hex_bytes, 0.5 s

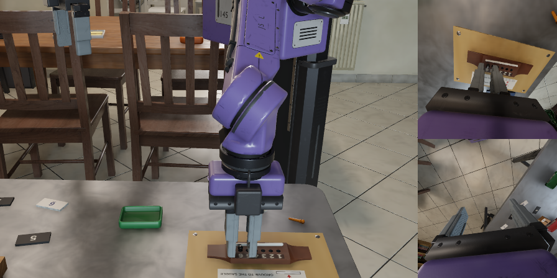R -276 186 894, 0 100 0, 61 0 -80, 94. L 50 383 499, -1 100 0, 100 1 3, 18. Camera 427, 0 40 91, 100 -1 0

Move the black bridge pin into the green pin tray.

8008008008008008000007FD7F8816800800800FFF
